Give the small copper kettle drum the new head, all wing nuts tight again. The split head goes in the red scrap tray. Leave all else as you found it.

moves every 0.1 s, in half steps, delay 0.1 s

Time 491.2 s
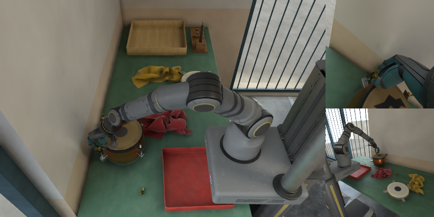C546 R440696388501600502400501498017t513525604i518555605m504553606e527603377

R499494496518354510500i500497500e476524585
R502498499515354516500t500504499i500497499m500498499
R504500501512354517500t501514496i499492497m500495498
R503502503508354520500t502523492i499487495m500492497
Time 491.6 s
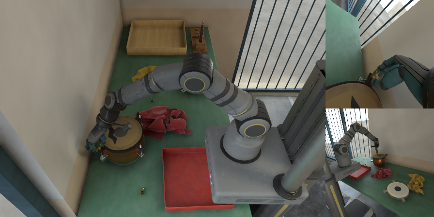C546 R439695388490599510430500429017t513524604i518553605m504553605e524606388

R505502503505356522500i499489496
R505496503500390516500t500515495
R504486501t498505498i500500501m500500501
R502478499499512496500t498500500i500503501m500503501
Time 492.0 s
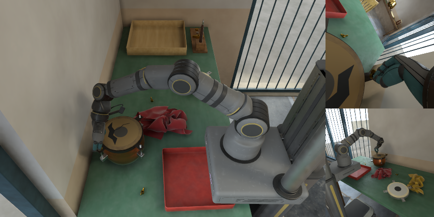C546 R439694388473596498506500400000t516535602i517544602m504545603e517618397

R501476496499578485500t497491503i501507503m500507503e530438470
R507484497497622479500t498489503i501508502m500507502e548412454
R516490502493640476500
R524496504489644479500
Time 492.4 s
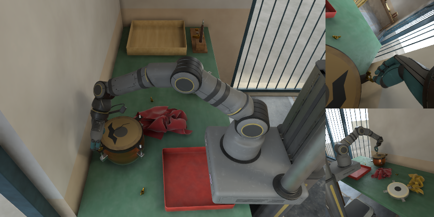C546 R439691387479598505476499403009t513530604i518550605m504551605e521611393

R526500504486644482500
R524502504482640488500
R519502505481634492500
R513502505481632495500
